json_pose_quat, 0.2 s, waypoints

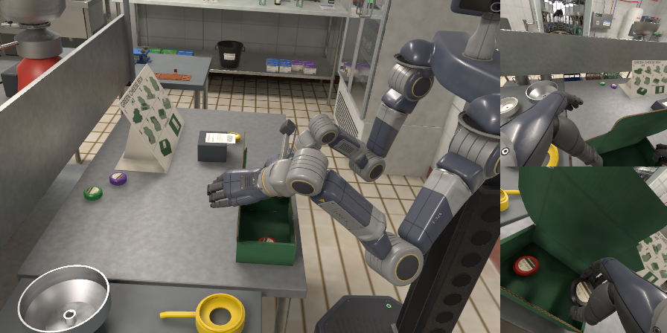R 474 -56 118, 0 0 -100, 100 -6 0, 52, tips 15 12 124, 21 79 126, 4 79 125, -12 73 122, -27 75 109. L 596 196 296, 1 -66 -75, -100 -1 0, 96, tips 15 12 123, 21 -106 124, 4 -106 125, -12 -107 121, -28 -104 102. Base. Camera 628 972 840, -6 -85 -53, -100 3 6
{"right": {"position": [0.474, -0.056, 0.118], "rotation": [0.000, -0.726, -0.687, 0.002], "gripper": 0.052, "thumb": [0.015, 0.012, 0.124], "index": [0.021, 0.079, 0.126], "middle": [0.004, 0.079, 0.125], "ring": [-0.012, 0.073, 0.122], "little": [-0.027, 0.075, 0.109]}, "left": {"position": [0.596, 0.196, 0.296], "rotation": [0.250, 0.664, -0.658, 0.253], "gripper": 0.096, "thumb": [0.015, 0.012, 0.123], "index": [0.021, -0.106, 0.124], "middle": [0.004, -0.106, 0.125], "ring": [-0.012, -0.107, 0.121], "little": [-0.028, -0.104, 0.102]}, "base": [0.000, 0.000, 0.000]}

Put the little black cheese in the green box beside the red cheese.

{"right": {"position": [0.489, 0.019, 0.114], "rotation": [0.001, -0.726, -0.688, 0.000], "gripper": 0.037, "thumb": [0.016, 0.021, 0.124], "index": [0.021, 0.073, 0.124], "middle": [0.004, 0.075, 0.125]}, "left": {"position": [0.595, 0.195, 0.296], "rotation": [0.250, 0.662, -0.660, 0.254], "index": [0.020, -0.106, 0.124], "middle": [0.005, -0.106, 0.125], "ring": [-0.012, -0.107, 0.122]}}
